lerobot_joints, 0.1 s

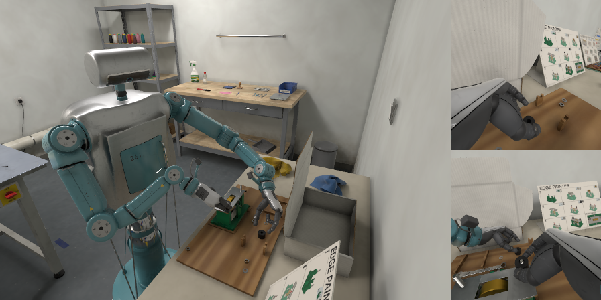R joints 33 7 -54 112 -7 -77 98, 480 68 122, 27 66 -70, 92 -38 0, 12, tips 15 28 124, 16 65 125, 7 45 63. L joints 58 30 -61 64 92 -35 16, 617 101 58, -9 -70 -71, -99 13 0, 28, tips 15 -17 124, 15 -77 125, 6 -44 74. Torso joints 344. Base. Camera 907 -539 721, -52 73 -45, 82 57 -2
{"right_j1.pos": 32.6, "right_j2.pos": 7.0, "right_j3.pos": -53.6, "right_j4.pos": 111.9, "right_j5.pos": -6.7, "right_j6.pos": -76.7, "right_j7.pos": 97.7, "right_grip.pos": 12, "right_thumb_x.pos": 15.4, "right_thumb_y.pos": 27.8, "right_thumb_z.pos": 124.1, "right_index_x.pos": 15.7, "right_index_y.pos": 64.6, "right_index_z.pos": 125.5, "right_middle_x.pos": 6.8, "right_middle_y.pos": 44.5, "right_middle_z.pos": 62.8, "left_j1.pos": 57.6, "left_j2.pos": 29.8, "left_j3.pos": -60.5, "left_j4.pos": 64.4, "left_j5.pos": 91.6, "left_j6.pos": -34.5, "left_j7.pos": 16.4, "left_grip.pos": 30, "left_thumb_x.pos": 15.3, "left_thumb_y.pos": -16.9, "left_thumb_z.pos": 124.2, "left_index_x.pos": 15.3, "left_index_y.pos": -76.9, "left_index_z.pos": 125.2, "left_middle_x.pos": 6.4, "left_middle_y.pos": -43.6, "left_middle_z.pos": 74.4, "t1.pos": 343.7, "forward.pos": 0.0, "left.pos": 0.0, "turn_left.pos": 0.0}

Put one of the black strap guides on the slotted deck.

{"right_j1.pos": 32.2, "right_j2.pos": 7.1, "right_j3.pos": -53.7, "right_j4.pos": 111.5, "right_j5.pos": -7.0, "right_j6.pos": -75.9, "right_j7.pos": 97.9, "right_grip.pos": 0, "right_thumb_x.pos": 16.4, "right_thumb_y.pos": 41.6, "right_thumb_z.pos": 120.4, "right_index_x.pos": 17.5, "right_index_y.pos": 51.0, "right_index_z.pos": 121.6, "right_middle_x.pos": 6.8, "right_middle_y.pos": 44.6, "right_middle_z.pos": 62.8, "left_j1.pos": 57.6, "left_j2.pos": 29.9, "left_j3.pos": -60.6, "left_j4.pos": 64.4, "left_j5.pos": 91.6, "left_j6.pos": -34.5, "left_j7.pos": 16.4, "left_grip.pos": 30, "left_thumb_x.pos": 15.6, "left_thumb_y.pos": -16.1, "left_thumb_z.pos": 124.2, "left_index_x.pos": 15.5, "left_index_y.pos": -77.2, "left_index_z.pos": 125.2, "left_middle_x.pos": 6.4, "left_middle_y.pos": -43.7, "left_middle_z.pos": 74.4, "t1.pos": 343.6, "forward.pos": -0.1, "left.pos": 0.1, "turn_left.pos": 0.0}
